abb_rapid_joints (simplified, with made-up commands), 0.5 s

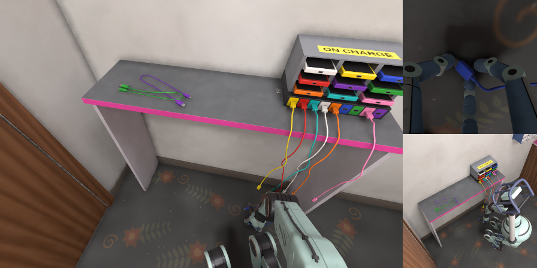R joints 25 114 43 28 12 60, 300 -206 15, -1 0 -100, -37 -93 0, 26, tips 0 -32 146, 14 8 146, -13 8 147. Torso joints 10. Base. Head -15 50. Camera 98 190 1253, 62 -17 -77, -26 -97 0
MoveAbsJ [24.7,114.5,42.9,28.3,11.7,59.6], v10, fine, tool0;
g_MoveTo 26.1;
Set_thumb [0.0,-31.9,146.4];
Set_index [13.8,7.6,146.4];
Set_middle [-13.3,7.7,146.7];
Set_torso [10.5];
Set_base [0.0,0.0,0.0];
Set_head [-15.1,50.0];

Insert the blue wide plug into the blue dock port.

MoveAbsJ [25.5,112.7,45.8,33.5,11.2,51.8], v50, fine, tool0;
g_MoveTo 25.8;
Set_thumb [0.0,-31.9,146.5];
Set_index [14.5,7.3,146.6];
Set_middle [-13.2,7.3,146.8];
